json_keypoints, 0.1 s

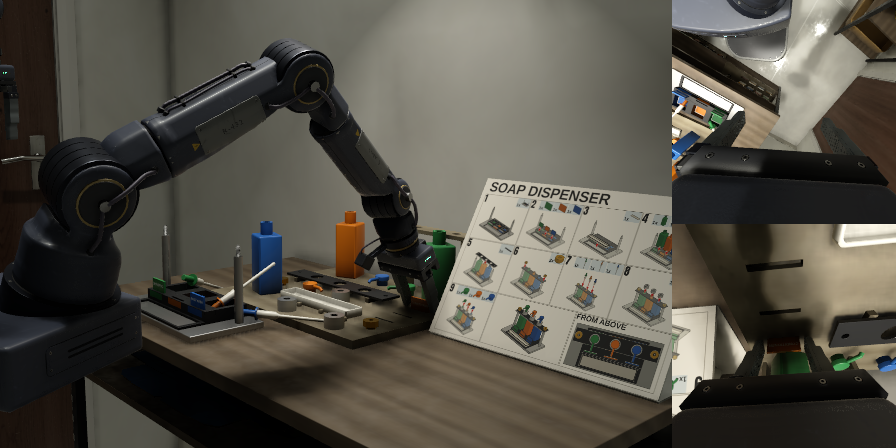R 592 -520 814, 38 -19 -91, 45 89 0, 57. L 311 230 1124, 0 0 -100, 0 100 0, 110. Base. Camera -790 -903 1192, 92 37 -16, 37 -93 0
{"right": {"points": [546.5, -497.2, 922.6, 574.0, -554.3, 813.7, 609.1, -485.6, 813.8]}, "left": {"points": [311.5, 229.5, 1243.5, 311.3, 294.6, 1123.6, 311.3, 164.6, 1123.5]}, "base": [0.0, 0.0, 0.000]}

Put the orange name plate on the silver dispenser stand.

{"right": {"points": [546.0, -496.6, 922.3, 577.3, -546.7, 813.5, 605.1, -492.3, 813.6]}, "left": {"points": [311.3, 229.6, 1243.5, 311.2, 294.6, 1123.6, 311.2, 164.6, 1123.5]}, "base": [0.1, -0.1, 0.001]}
